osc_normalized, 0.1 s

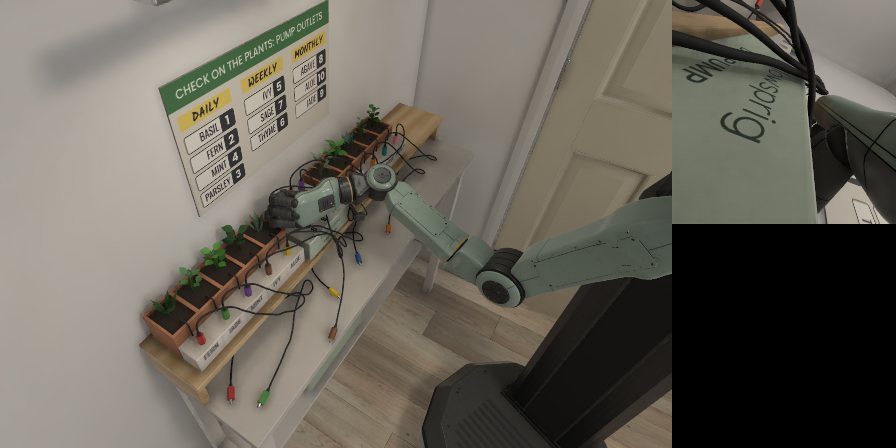R 446 -647 186, 55 -82 -19, 84 53 14, 8, tips 23 37 129, 24 75 131, 8 52 90, -14 48 80. Base. Camera 733 49 884, -39 -57 -72, -83 56 0

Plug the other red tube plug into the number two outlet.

[-0.020, 0.049, 0.040, 0.000, 0.000, 0.000, 0.78, 0.000, 0.000, 0.000, 0.000, 0.000, 0.000, 0.000, 0.000, 0.000, 0.000, 0.000, 0.000, 0.000, 0.000, 0.000]
